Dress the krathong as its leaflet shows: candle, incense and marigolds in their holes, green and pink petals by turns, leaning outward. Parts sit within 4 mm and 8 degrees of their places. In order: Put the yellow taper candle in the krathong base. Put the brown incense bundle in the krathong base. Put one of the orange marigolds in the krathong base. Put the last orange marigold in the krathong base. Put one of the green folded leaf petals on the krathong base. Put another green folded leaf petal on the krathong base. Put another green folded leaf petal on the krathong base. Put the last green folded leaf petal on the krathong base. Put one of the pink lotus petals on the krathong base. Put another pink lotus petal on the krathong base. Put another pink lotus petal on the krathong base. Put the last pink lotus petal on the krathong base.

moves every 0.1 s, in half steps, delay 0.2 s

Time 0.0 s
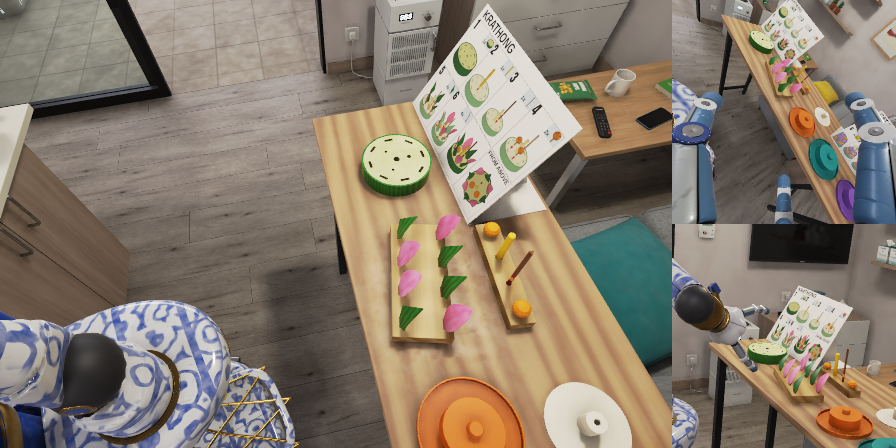C557 R454617241558547566578491438142t500418647i571541647m429541647e385568272

hold
R500498500t500506500i495497500m505497500
Rt500512500i490494500m510494500
R500498500t500511500i490494500m510494500
Rt500509499i491495499m509495499
Rt500506500i491495500m509495500
Rt500505500i490495500m510495500
Rt500506500i490494500m510494500
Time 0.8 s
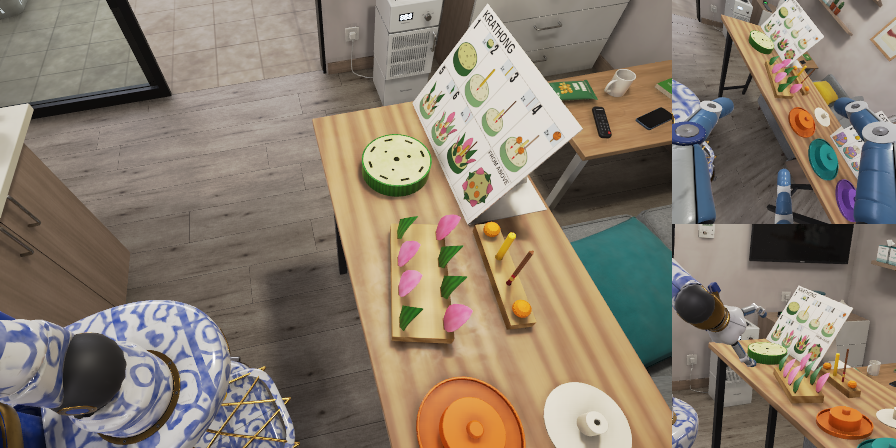C557 R454617241558547566578491438121t500431647i559534647m441534647e385568272

R500498500t500507500i490494500m510494500
R500488500t500508500i490494500m510494500e500488500
R500472500t500508500i490494500m510494500e500472500
R500456500t500508500i490494500m510494500e500460500
R500448500t500508500i490494500m510494500e497456501
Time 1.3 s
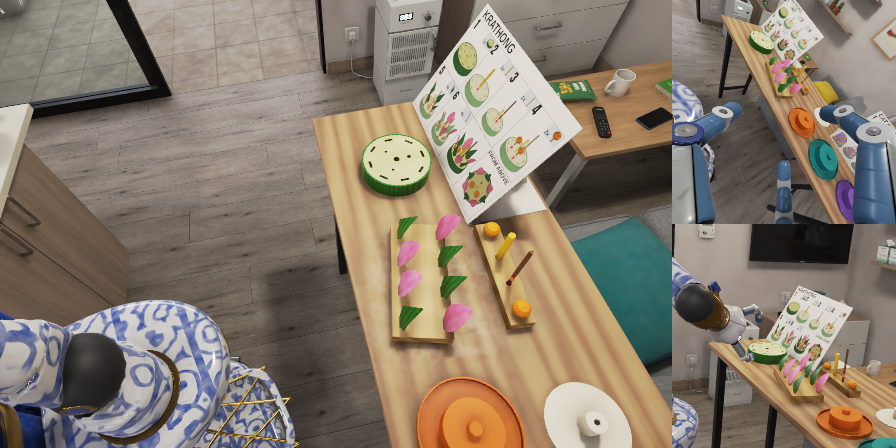C557 R454616241558547566578491438091t500441647i544526647m456526647e385567272

R500450500t500508500i489494500m511494500e497456501
R500460500t500511500i489494500m511494500e500456500
R502474501t500512500i489494500m511494500e503464499
Rt500512500i495497500m505497500
R500498500t500512500i495497500m505497500
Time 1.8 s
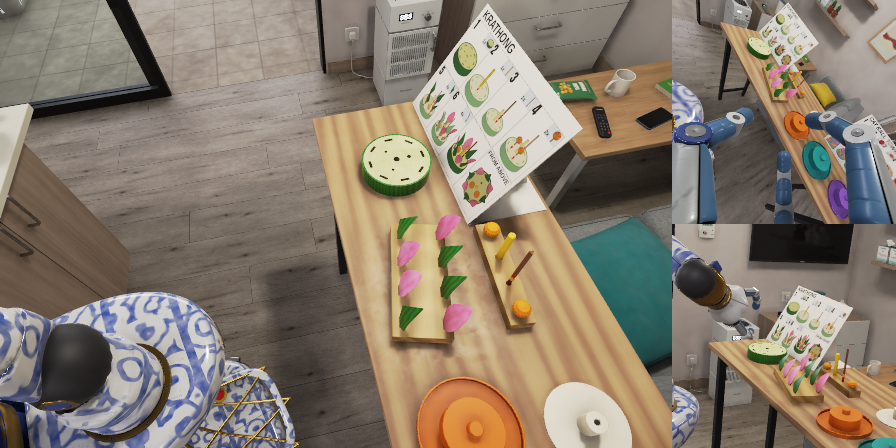C557 R454604241558547566578491438059t500455647i529517647m471517647e385556272

Rt500513500
Rt500503499i494496498m506496498
Rt500512496i483490492m517490492
Rt500502500i499499500m501499500 B501501500
Rt500509498i492496497m508496497 B506504500
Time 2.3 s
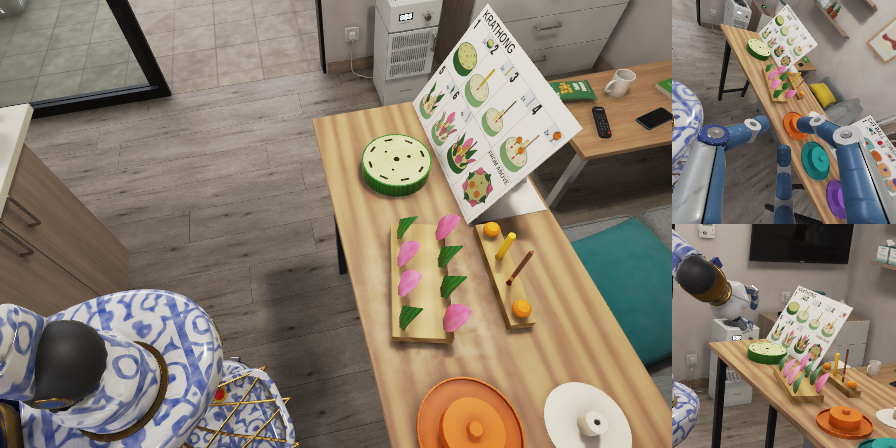C557 R454603241558547566578491438034t500473647i521512647m479512647e385554272

Rt500498502i509505504m491505504 B513509500
B521514499
B528519499
Ri503502501m497502501 B535524499
B540528499
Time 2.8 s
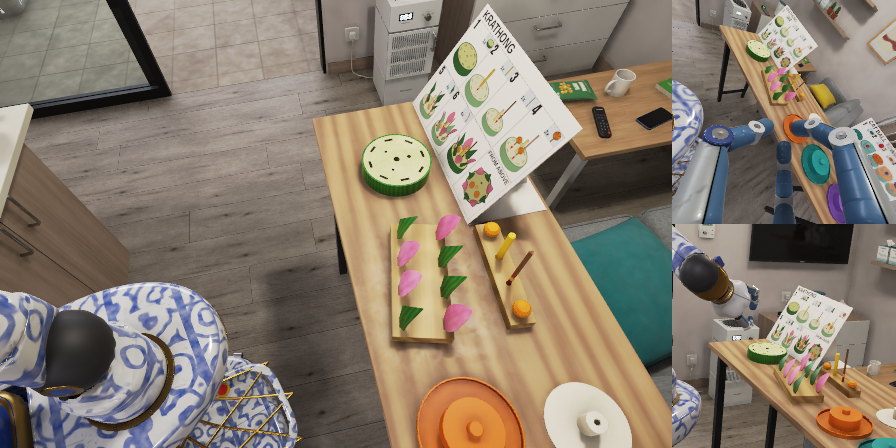C557 R456603246559547566578491438026t500477646i518510646m482510646e388554277

B545531498
B548533498
B551535499
B553536499
B553536498
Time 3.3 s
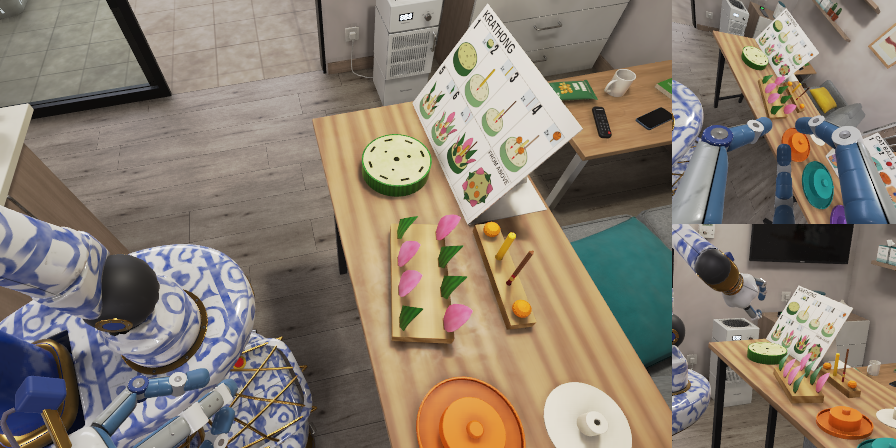C557 R468603269559547566577491437031t500476647i520512647m480512647e399554300

B551535498
B549534499
B546532499
B542529499
B536524499
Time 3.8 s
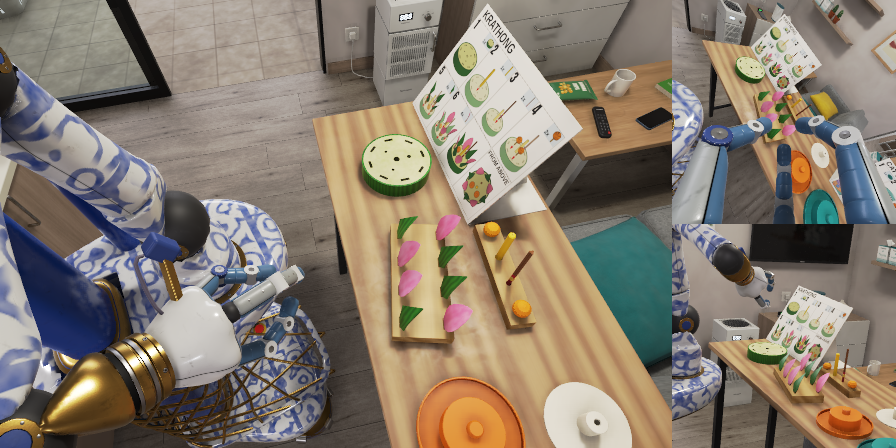C557 R482602298559547566577491437031t500476647i520512647m480512647e414554329

B530521499
B522515499
B516511499
hold
hold
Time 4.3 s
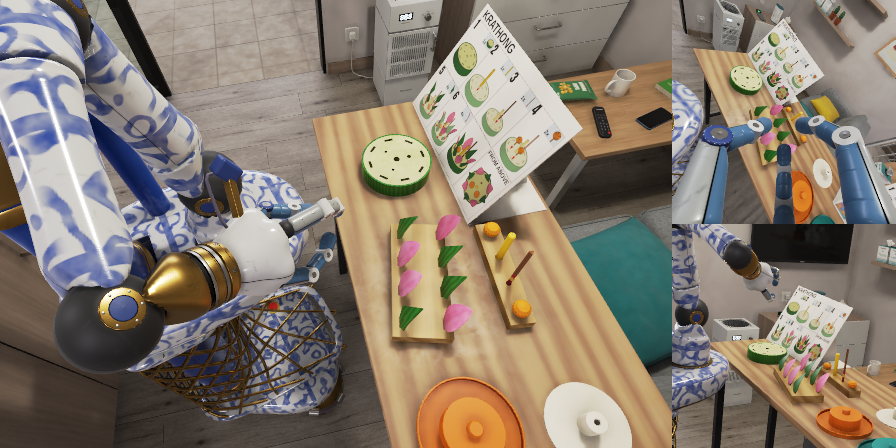C557 R492602317559547565577491436031t500476647i520512647m480512647e423554348

hold
hold
hold
hold
hold
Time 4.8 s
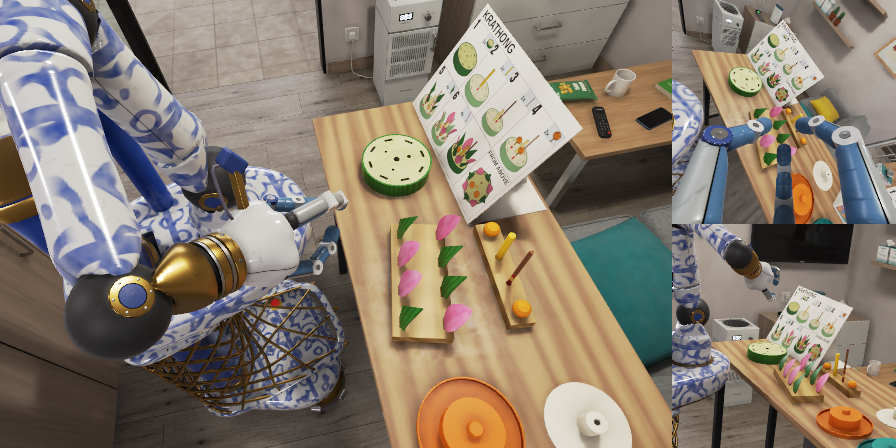C557 R493602319560547565577491436031t500476647i520512647m480512647e424554351

hold
hold
R504502500498500504500
R525512499496502513500
R555526500490506529500e547492503
R590542502482510545500e572490508
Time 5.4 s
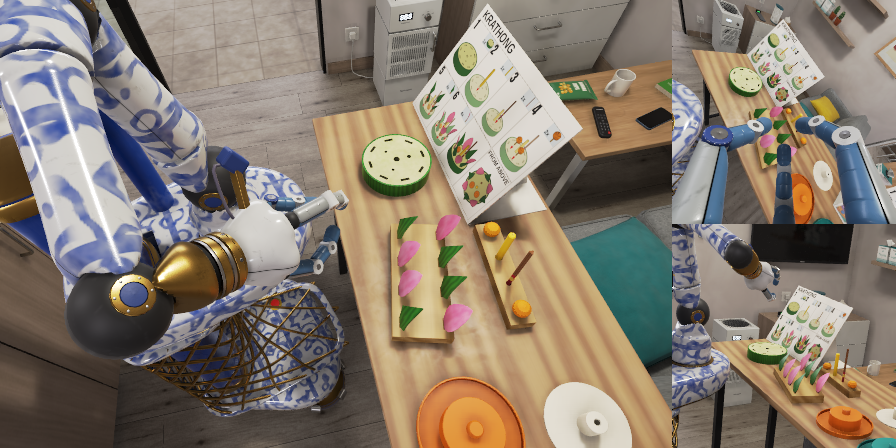C557 R493603319559548565577492436031t500476647i520512647m480512647e425554351

R619558507473514556500e599492520
R644570515462518559500e619496534
R665580527451522554500e627506549
R676584546445524544500e627518564
R676584568443522530500e616530577
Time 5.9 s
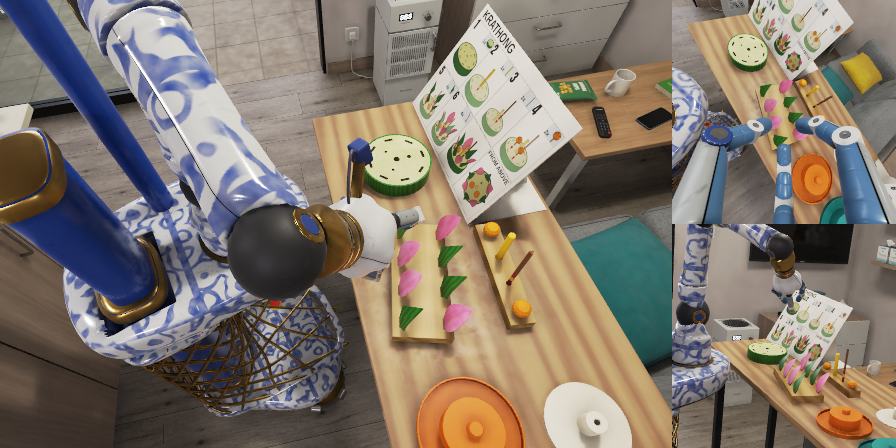C557 R517615320539578549570509430031t500476647i520512647m480512647e447552355

R669584587446518516500e604540584
R648580597454512502500e581544584
R622572600462508495500e562544577
R592560590473504491500e543536563
R557540561484502492500e522524542
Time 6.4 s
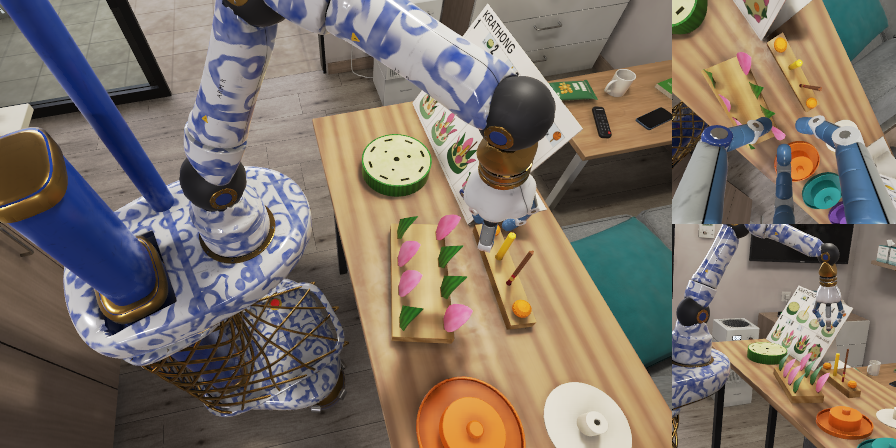C557 R559638336519598503557491418032t500476647i520512647m480512647e478561375

R527518531492500494500
R508504511
hold
hold
R500502500
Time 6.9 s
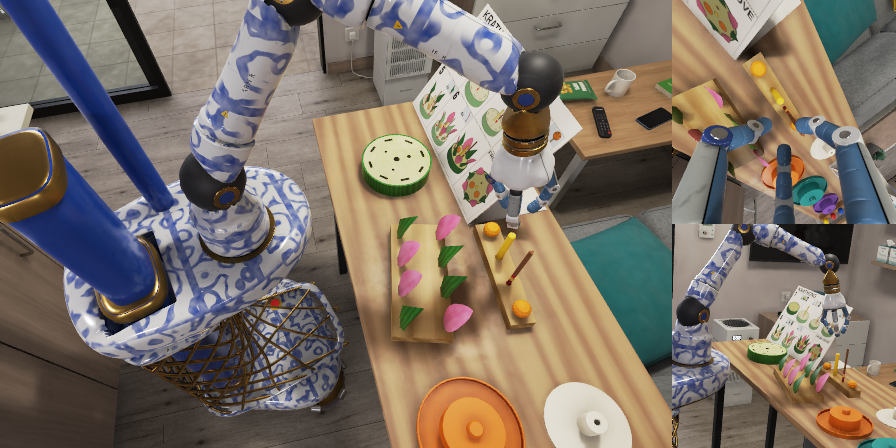C557 R573647349523597489555478419032t500476647i520512647m480512647e485567384

R503508499
R506518501
R513536502
R517550502
R517558502501502498500
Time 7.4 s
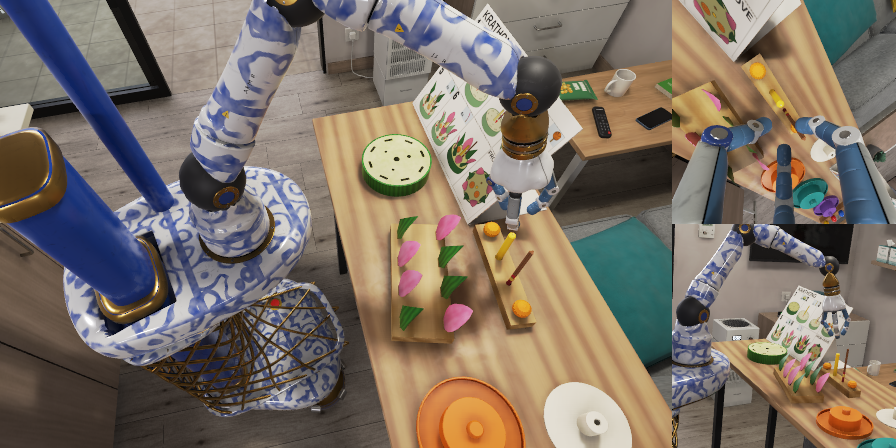C557 R574649349523597489555478419032t500476647i520512647m480512647e486567384

R515560501
R509558500
R504554500
R502548501
R500536500
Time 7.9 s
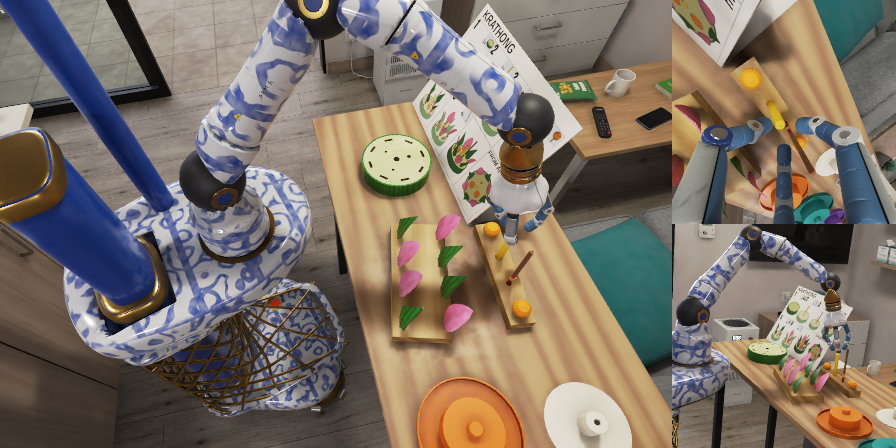C557 R578665349523597489554478419032t500476647i520512647m480512647e493573386

R500526500
R500514500
R498506499
hold
hold
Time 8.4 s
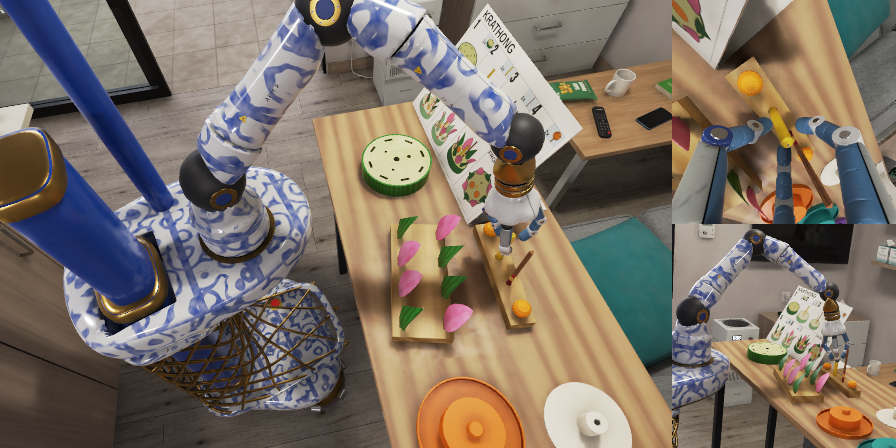C557 R578672349524597489554477419032t500476647i520512647m480512647e496576386

hold
Rt500505500i495497500m505497500
hold
Rt500505500i495497500m505497500
Rt500505500i495497500m505497500
Rt500505500i495497500m505497500
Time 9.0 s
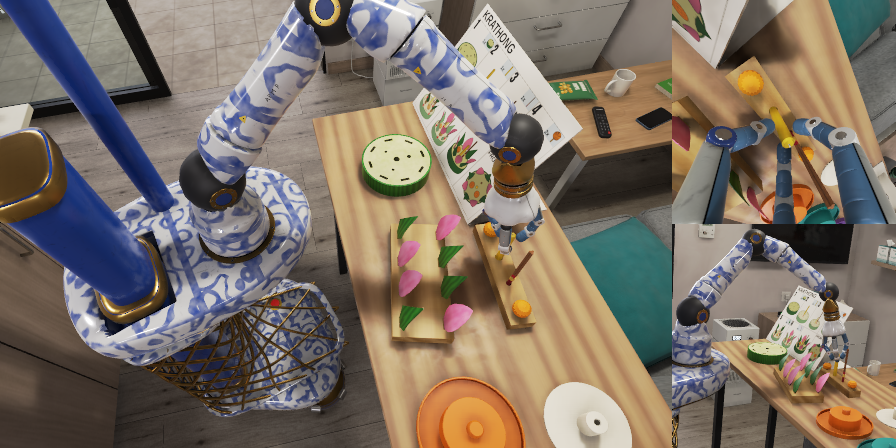C557 R578672349524596489554477419023t500480647i517510647m483510647e496576386

Rt500505500i495497500m505497500
Rt500505500i495497500m505497500
Rt500501499i498499499m502499499
Rt500504498i493496496m506496496
Rt500508495i488493492m511493492
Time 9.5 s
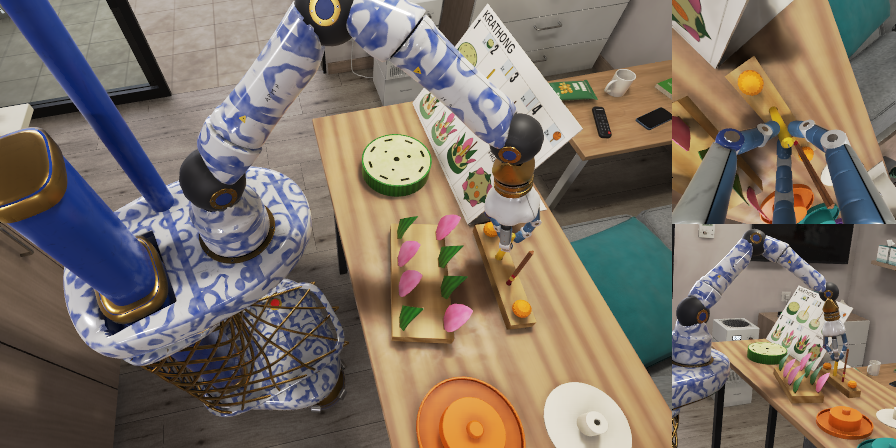C557 R578672349524596489554477419011t500486647i512507648m488507648e496576386

Rt500511494i486492491m514492491
hold
hold
hold
R500494500
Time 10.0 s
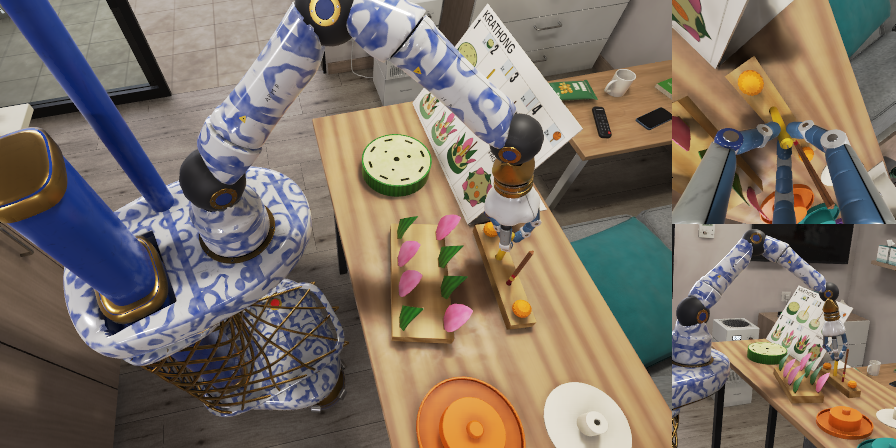C557 R578672349524597489554478419009t500487646i510506646m490506646e496576386

R500484500
R500470500
R500456500
R497442505500502500500
R490434515501506498500
R474438539504516495500
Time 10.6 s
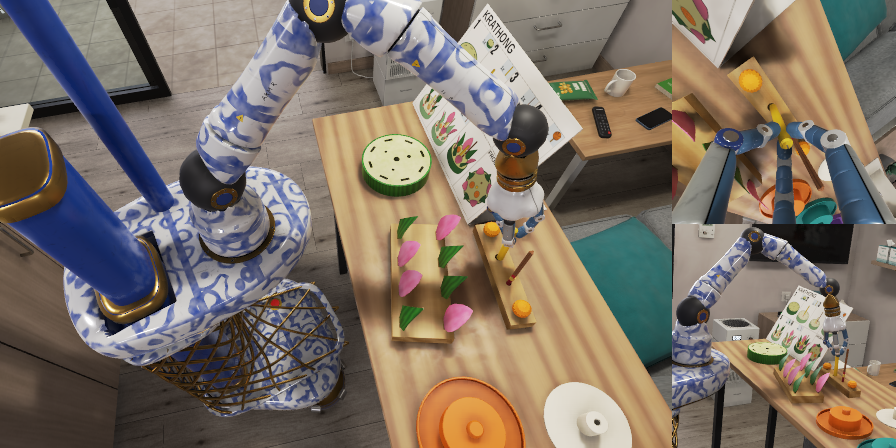C557 R578666349524596489554477419009t500487646i510506646m490506646e494574385

R457450566509524495500
R438464594512532495500e420468541
R426474611512538495500i487493493m512491493
R420482619508542497500
R417484620506544501500
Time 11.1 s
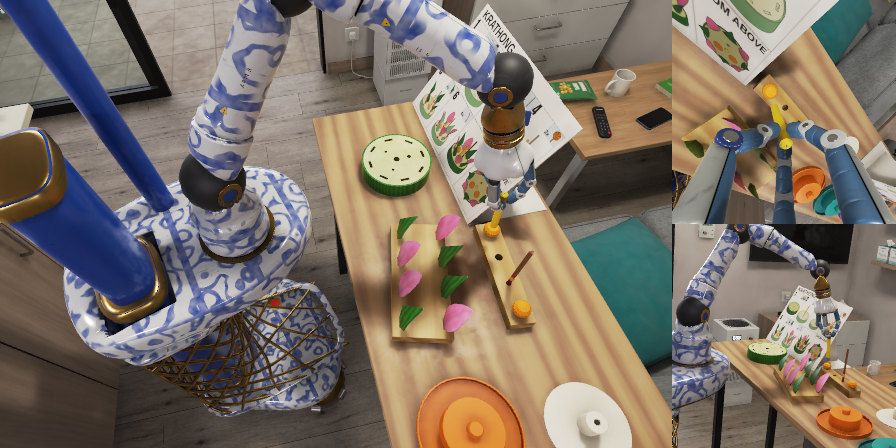C557 R569652362526596490539480410008t500487646i510506646m490506646e479566390

R420484619505544504500
R422486613501544507500
R426492606497544512500e448530570
R432498598494540513500e460538572
R437504592492536512500
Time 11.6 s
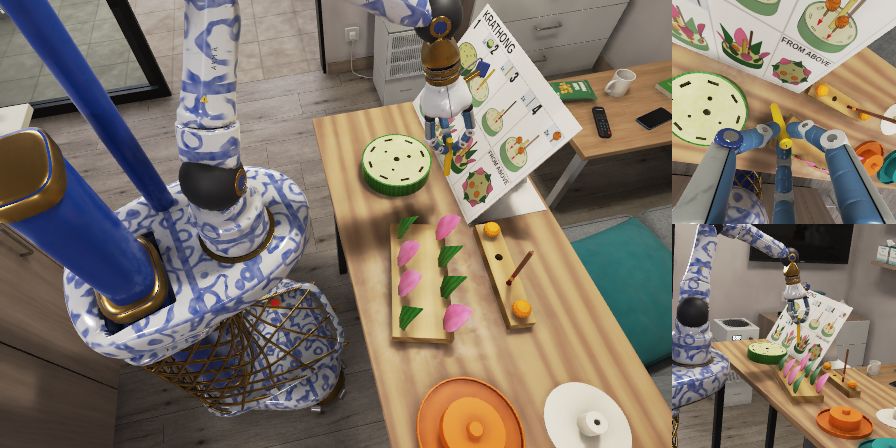C557 R549648392522597486502485401009t500487646i510506646m489506646e457563403

R443508579493532510500
R455520560496526509500
R469528540496518507500
R486528520
R496522507
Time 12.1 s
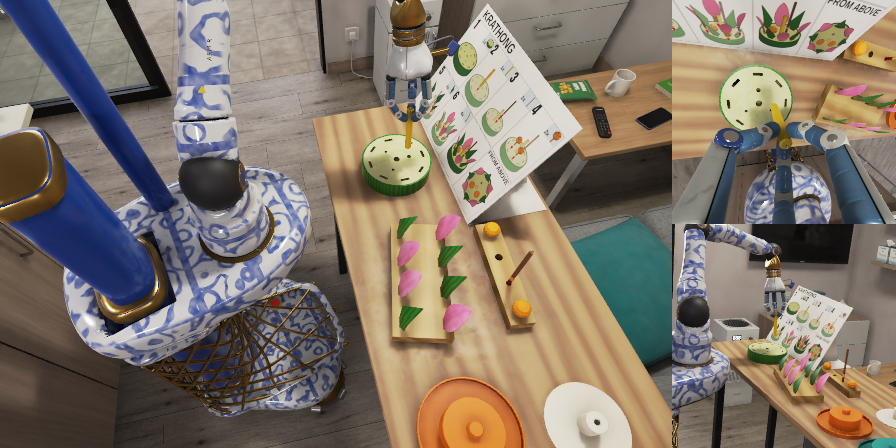C557 R533649414509597476473479406009t500487646i510506646m489506646e448572417

R500512500
hold
hold
hold
hold
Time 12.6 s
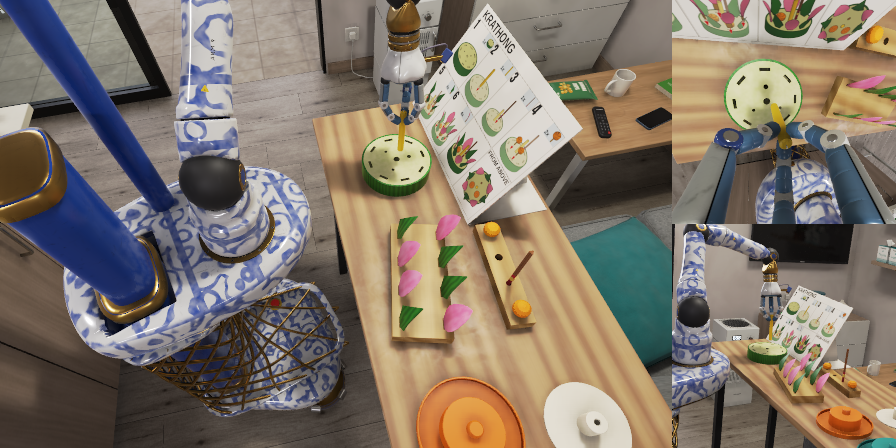C557 R531654416506597475471478407009t500487646i510506646m489506646e449575420

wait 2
R500504500
R498510499502502501500
R497516501506502501500
R497522501508500502500
R496524498506500501500
R496524498506500501500
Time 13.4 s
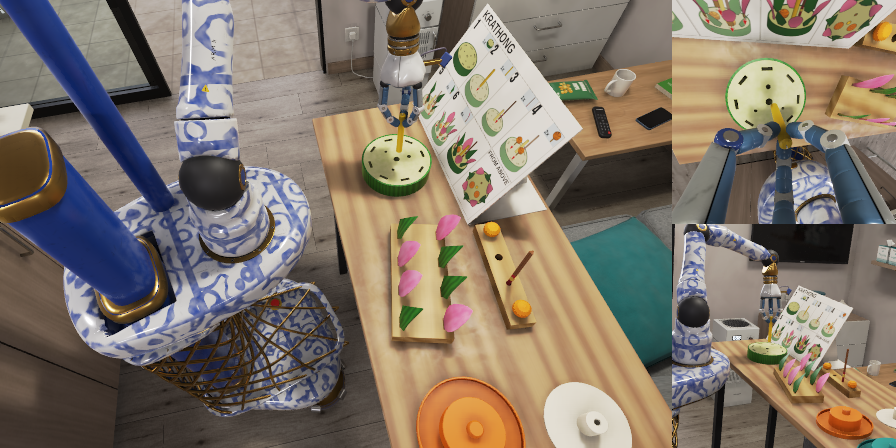C557 R531656417505597478470480407009t500487646i510506646m489506646e449575420

R498522499
R500522500
R500520500
R500518500
R500514500
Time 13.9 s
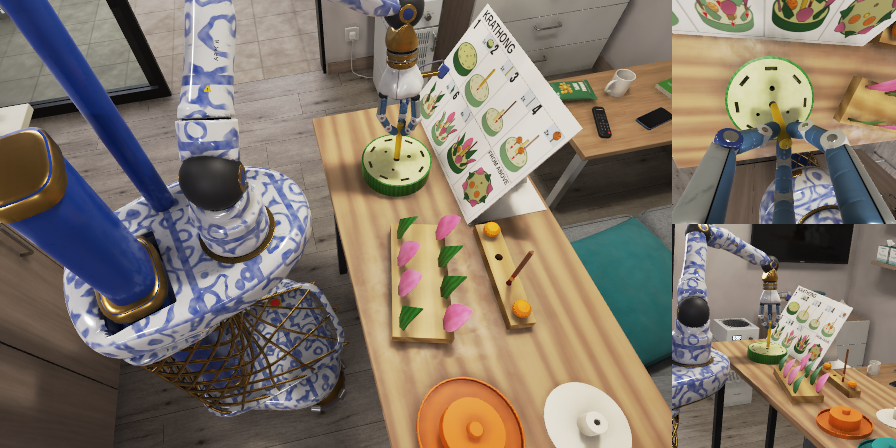C557 R530663417504598481470483406009t500487646i510506646m489506646e450575420

R500510500i488494493m512490492
hold
hold
R500500500
hold
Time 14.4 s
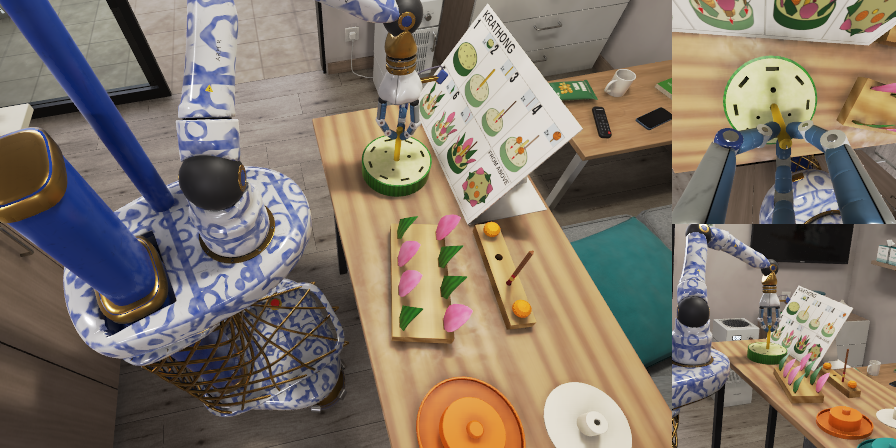C557 R530666417505598481470483406009t500486646i510506646m489506646e451576421

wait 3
R501508498
R501518498
R500522500
R500520500
R498512499
hold
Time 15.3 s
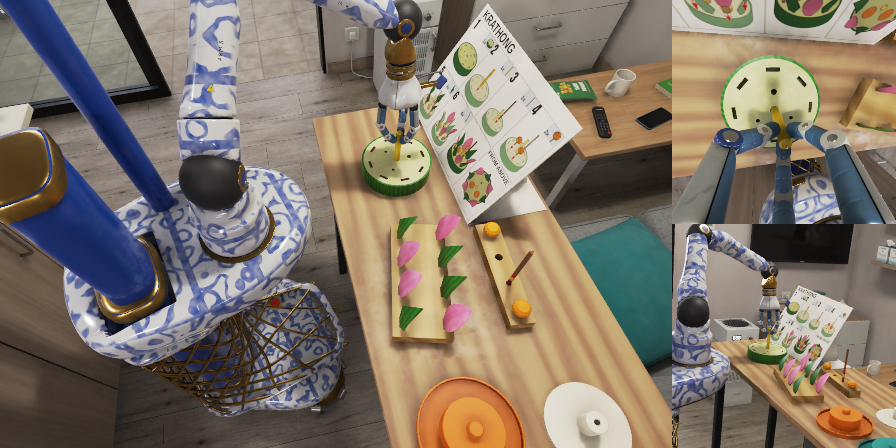C557 R530669417504598481470483406009t500486646i510506646m489506646e452577422

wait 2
Rt500505498i494497497m507495496
R500500500t500499500i499500500m501500500
R500498500i501500500m499500500
Rt500499500i501501500m498501500
R500498500t500498500i502501500
Rt500497500m498501500
Rt500491500i508505500m492505500
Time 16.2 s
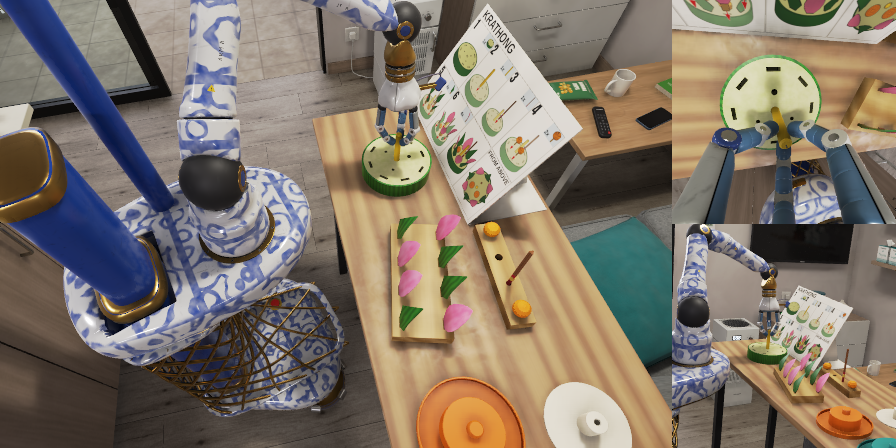C557 R530670417505598481470483406013t500484646i512507646m487507647e452577422

Rt500493500i508505500
hold
Rt500500501i501501500m500501500
R501496498t500502499i497498499m503498499
R501490498t500506498i492495497m508495497
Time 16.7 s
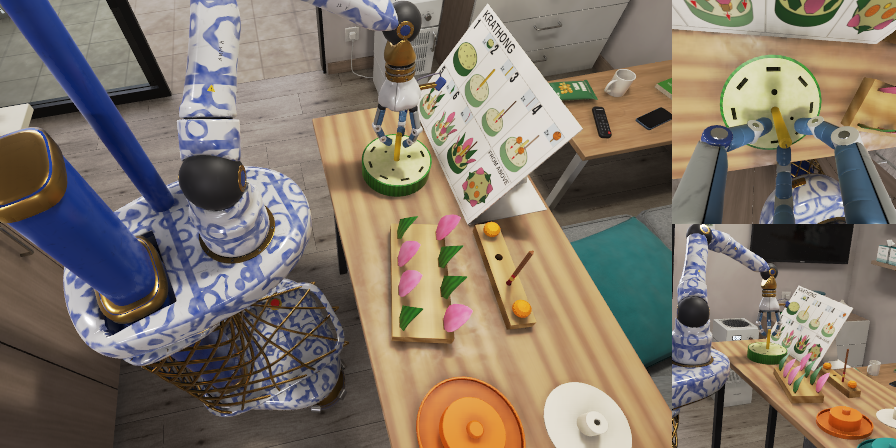C557 R530670417505598481470483406030t500476646i520511646m480511647e452577422

R501478498t500502499i499499499m501499499
R502462496t500505499i496498498m505498498
R512452484504504497500t500499501i504502502m497502502
R527452464505508494500t500501500i498499500m502499500
R543462439507512490500t500497501i503502502m496502502
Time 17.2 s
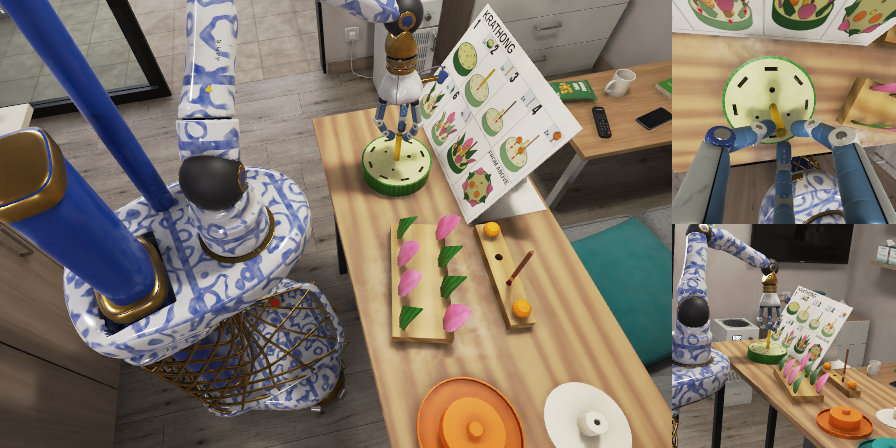C557 R531664416505598481470484406019t500481645i515509644m485509645e451575421

R557474419510516485500t500498501
R567482404513520482500
R571484397515520483500e546484465
R575488388514522485500
R578490382512524488500
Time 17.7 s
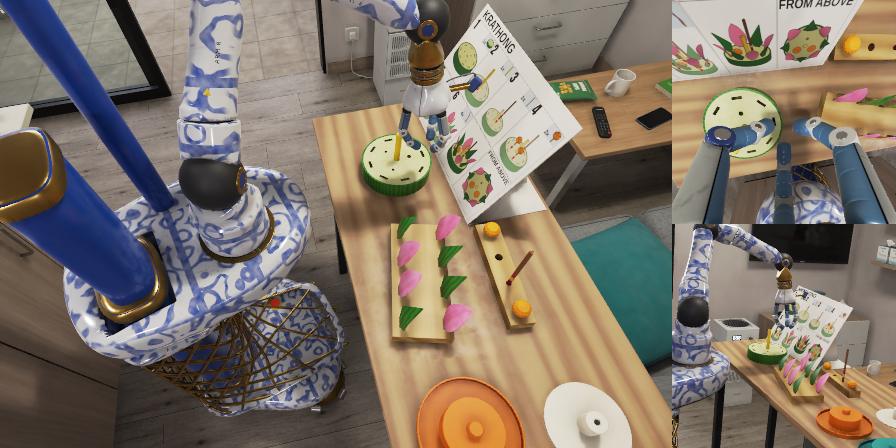C557 R544656397514598489456497410025t500479647i517510646m482510647e457569412

R579492376514526494500
R578492373513526502500
R577492371510528507500
R573494373509528513500
R568494375507528517500
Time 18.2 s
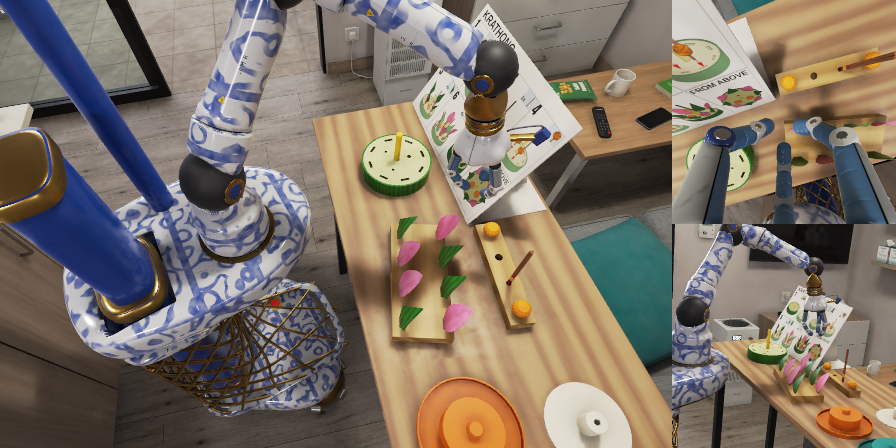C557 R564653366517599497437508423026t500479647i518510647m482511647e478570401

R562496383505526518500
R547498405504522515500
R532498435502516510500
R515498465
R505500489500502500500
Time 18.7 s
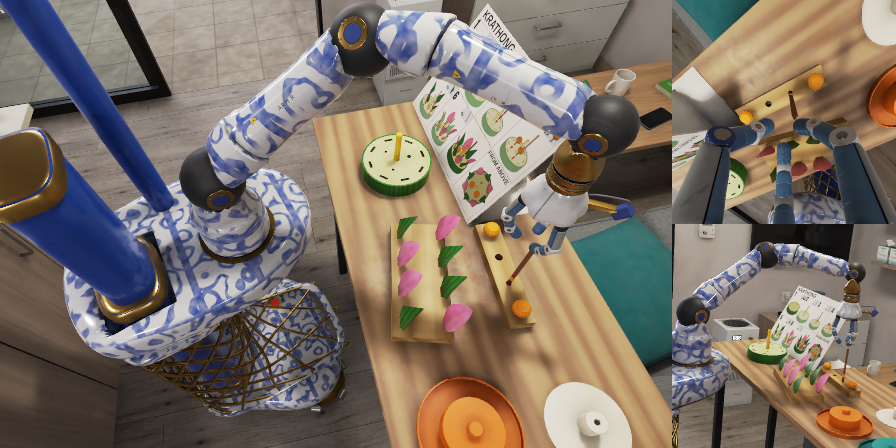C557 R579652337501600500421500439026t500479647i518510647m482511647e507585381

hold
R500500500
hold
hold
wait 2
R500500500
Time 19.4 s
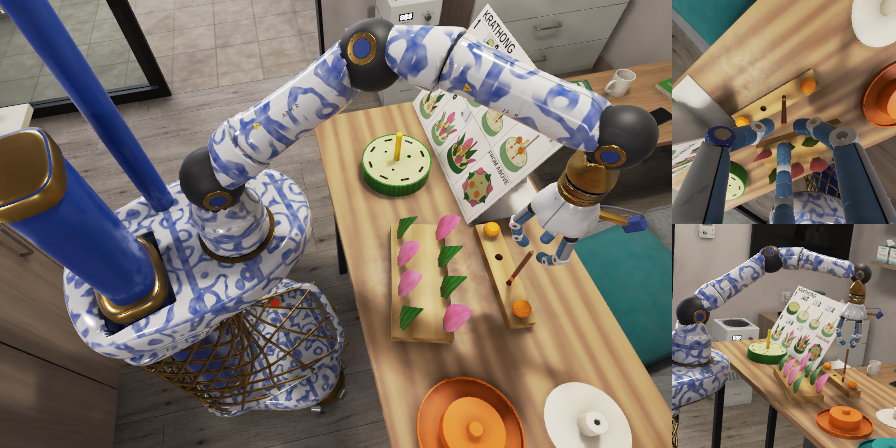C557 R580652334500600500420500441026t500479647i518510647m482511647e510588376

R500508500
R502520501
R503540499
R504554497e513522511
R502560496
R504556497
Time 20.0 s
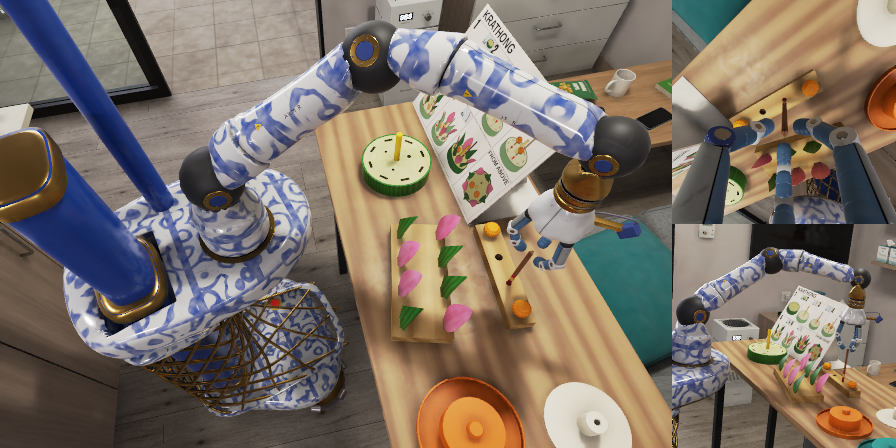C557 R580658334500600500420500441026t500479647i518510647m482511647e511590377

R501550498
R500540500
R500526500
R500514500
R500506500
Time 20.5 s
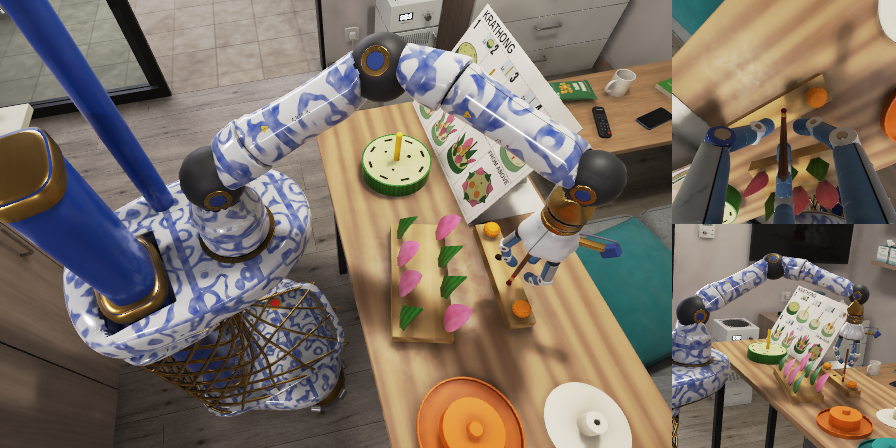C557 R581671334500600500420500440026t500479647i518510647m482511647e514595378

hold
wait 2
Rt500503500i498498500m503499500
Rt500505500i496497500m505497500
Rt500505500
Rt500505500i495498500m505497500
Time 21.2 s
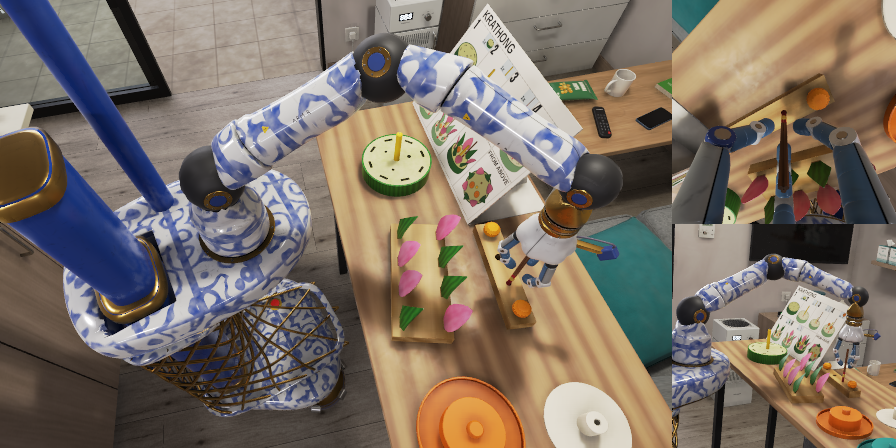C557 R581672334500600500420500440025t500479647i518510647m482510647e514596379

Rt500505500i495498500m505497500
Rt500505500i495498500m505497500
Rt500505500i495497500m505497500
Rt500505500i495497500m505497500
Rt500501499i498498498m503498498
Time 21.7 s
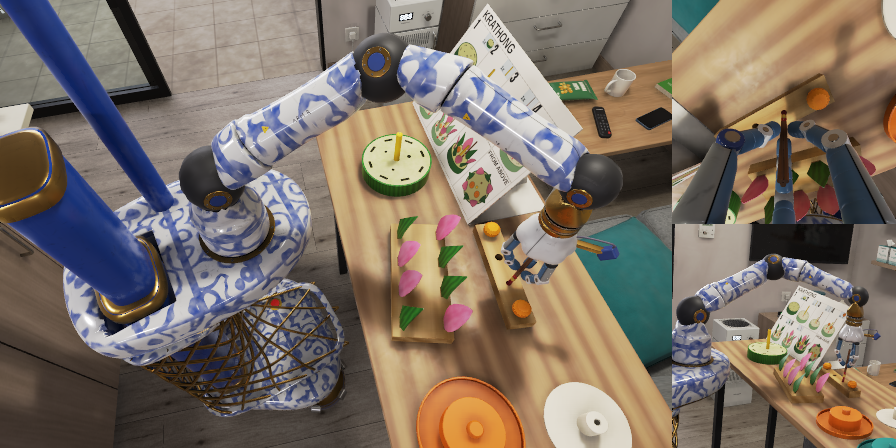C557 R581672334500600500420500440009t500488647i511507647m489506647e514596379

Rt500504497i494496495m507496495
Rt500506496i492495494m508496494
Rt500506497i493496496m507496496
Ri493497497
hold
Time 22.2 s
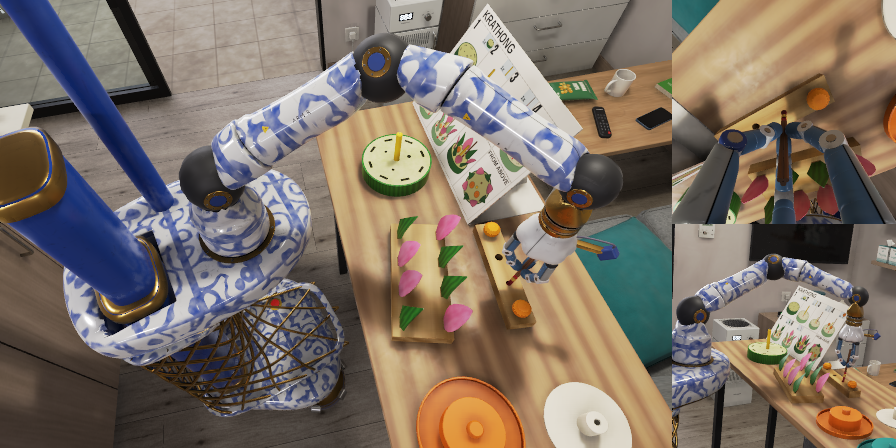C557 R581672334500600500420500440004t500489646i509505646m492505646e514596379

hold
R500492500
R500484500
R500468500
R499454502
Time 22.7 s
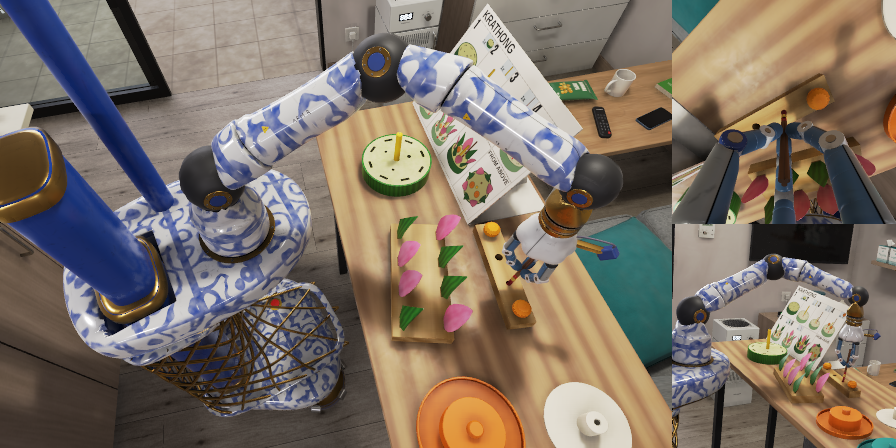C557 R581672334500600500420500440004t500490646i509506646m491505646e514595379

R494444513501502498500
R487442531500504496500
R475450565501506489500
R462460595501510485500e426442579
R449472618503512481500e405442589
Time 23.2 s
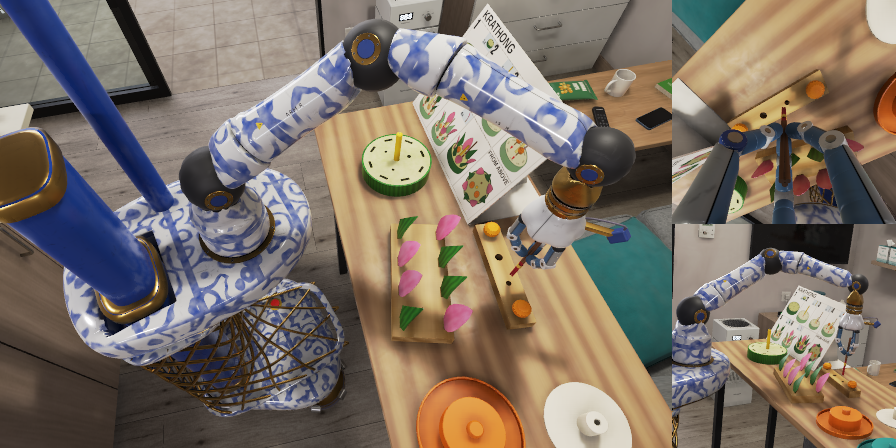C557 R580660337502600500419502442004t500490646i509506646m491505646e510589380

R442484627503512481500e392444585
R438492630503512486500e392454574
R437494628502512492500e399468564
R437496625503512499500e409484558
R434496626502514505500
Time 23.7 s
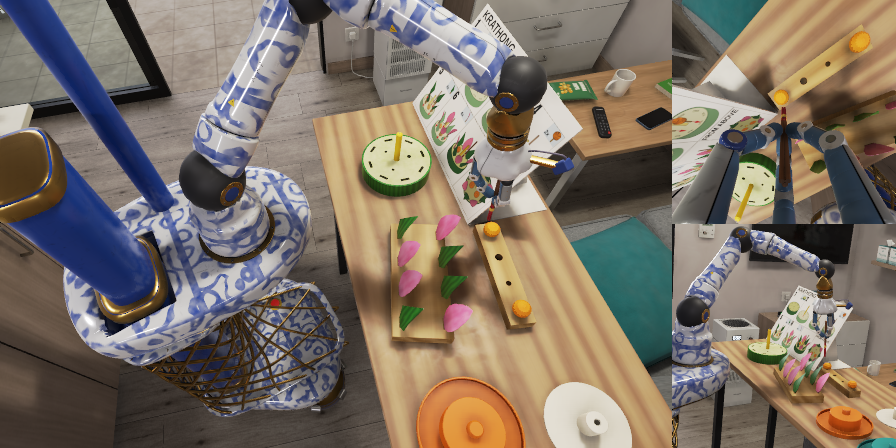C557 R567654367518598501415516450004t500490646i509506646m491505646e485574401

R432496625499514511500
R433496623499512515500
R432498620498512517500
R436502609497512519500
R449514586498510517500
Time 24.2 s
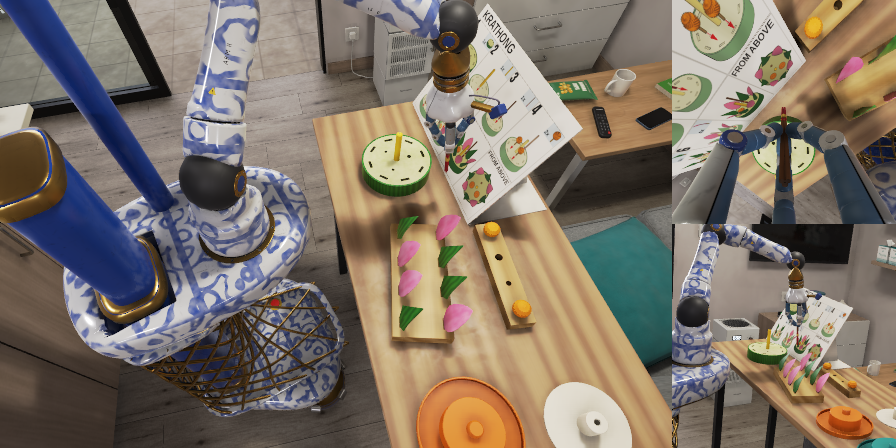C557 R550653399515599500409514461004t500490646i509506646m491505646e463573415

R465526558499506511500
R481526529
R493522510501500503500
hold
Ri494495496
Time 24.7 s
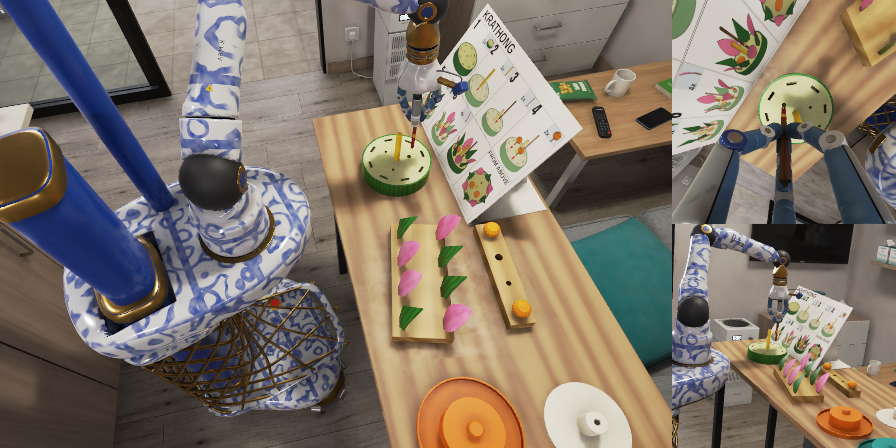C557 R538656418505600497406504467004t500490646i509506646m491505646e455577422

R500500500
hold
hold
hold
hold
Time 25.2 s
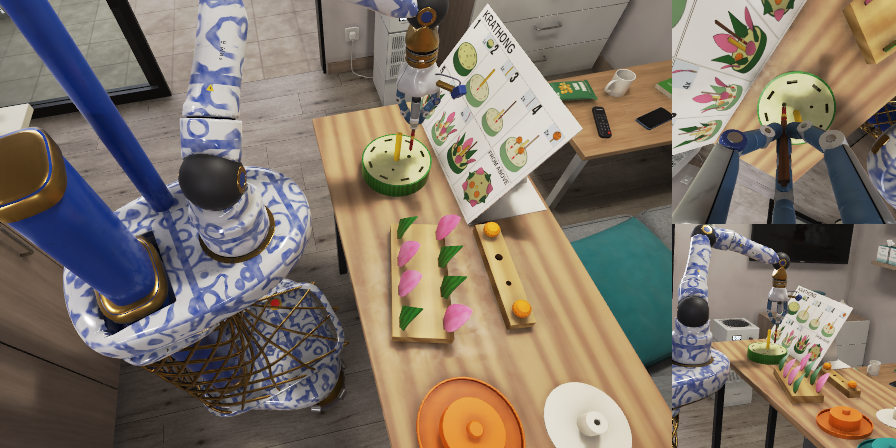C557 R538658419504600498406503467004t500490646i509505646m492505646e456578422

R500504500
R500510500
R500516500498500499500
R499520502e499516515
R499522502498500499500e500516513
R499522502i493497497m506496497
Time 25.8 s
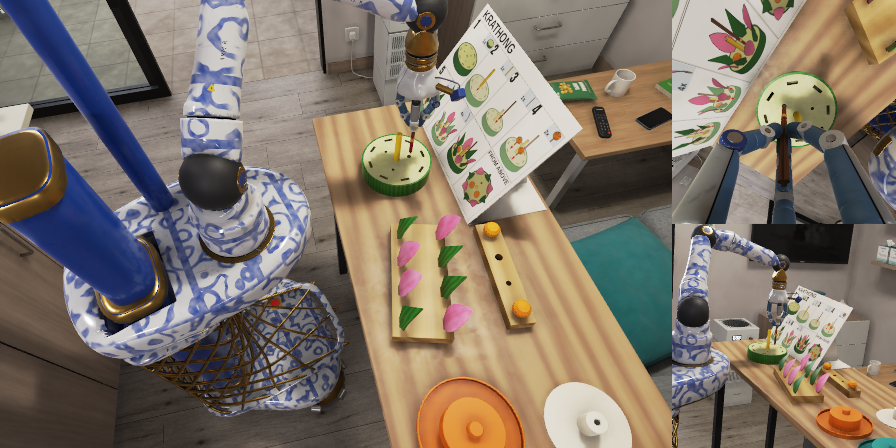C557 R538661419504600497405503467004t500490646i509505646m492505646e456579423

R499516497
R498510499
R500504500
hold
hold
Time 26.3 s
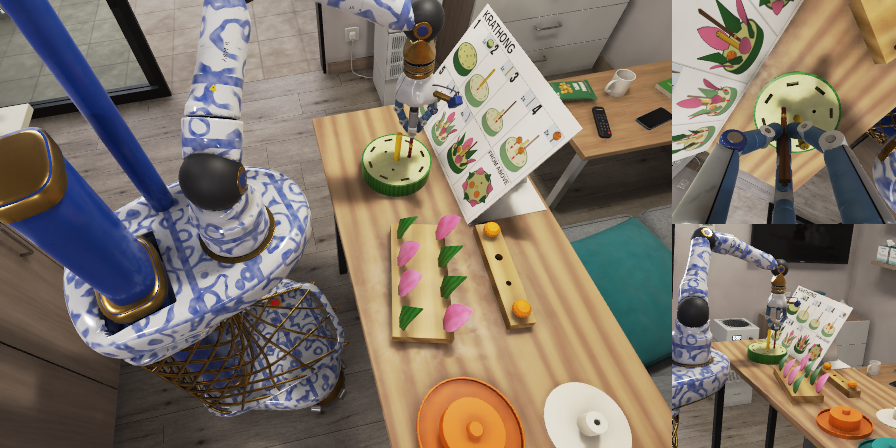C557 R538665419504600497406503467004t500490646i509506647m491505647e456581425

R500500500
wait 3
R500508500
R500518500
R500522500
R498520499
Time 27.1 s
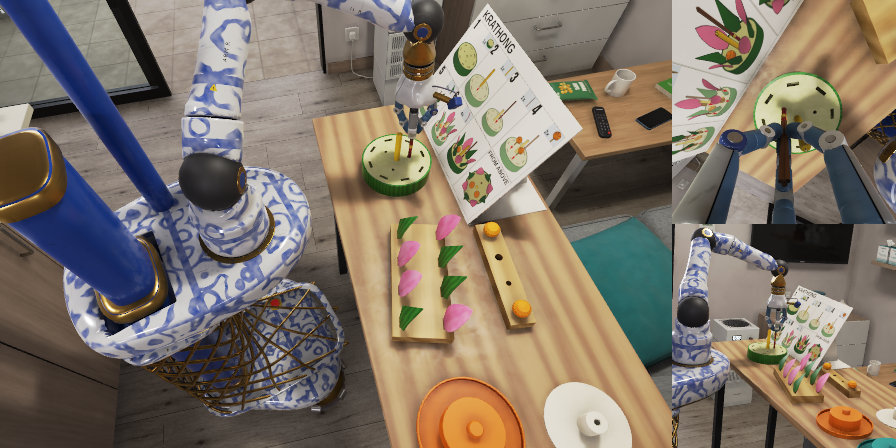C557 R538666419504600497406503467004t500490646i509506647m491505647e457581425

R498512499
hold
hold
Rt500504498i495497497m505497497
R500496500t500501499i498499499m502499499
Rt500499500i501500500m499500500
